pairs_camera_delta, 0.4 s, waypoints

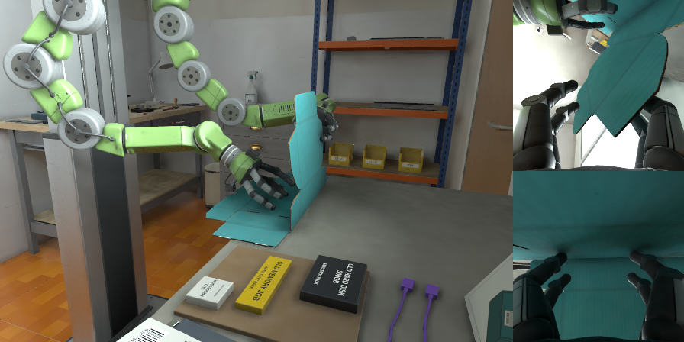R 63 59 946, 79 59 -16, 37 -25 90, 89, tips 19 -53 147, 18 53 147, -18 53 146, -18 -53 147. L 160 -123 1016, -25 37 -89, 87 49 -4, 59, tips 18 38 147, 18 -38 147, -18 -37 147, -18 37 147. Base. Camera 1189, 1 -96 -27

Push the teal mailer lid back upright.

R: position x=+0 y=+12 z=+3 rotation rx=+0.4 ry=-0.3 rz=+1.1 grip=+6 thumb thumb_x=+1 thumb_y=+3 thumb_z=+0 index index_x=+0 index_y=+10 index_z=-1 middle middle_x=+0 middle_y=+0 middle_z=+0 ring ring_x=+0 ring_y=+1 ring_z=+0 | L: position x=-59 y=+14 z=+24 rotation rx=-1.9 ry=+4.9 rz=-12.6 grip=+9 thumb thumb_x=+0 thumb_y=+4 thumb_z=+0 index index_x=+0 index_y=-4 index_z=+0 middle middle_x=+0 middle_y=-4 middle_z=+0 ring ring_x=+0 ring_y=+4 ring_z=+0 | base forward=+0 left=+0 turn_left=+0.0
